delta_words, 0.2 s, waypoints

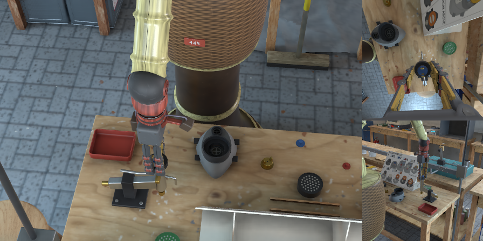R -102 1220 818, 1 100 0, -19 0 -98, 44. Camera 1405, -3 79 61, 100 4 0

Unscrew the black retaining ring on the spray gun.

R right 1 away 1 ccw 28 close 9
